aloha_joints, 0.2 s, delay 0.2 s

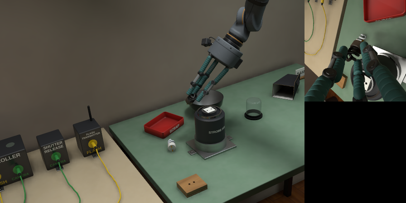R joints -34 29 46 109 66 46 49, 593 314 981, 15 64 -75, 85 -47 -24, 29. Torso joints 847. Camera -377 885 1538, 82 -35 -45, -44 -89 -10
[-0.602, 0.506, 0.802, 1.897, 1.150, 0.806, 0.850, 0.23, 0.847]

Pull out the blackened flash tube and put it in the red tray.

[-0.643, 0.523, 1.011, 1.612, 1.140, 0.788, 0.096, 0.16, 0.847]
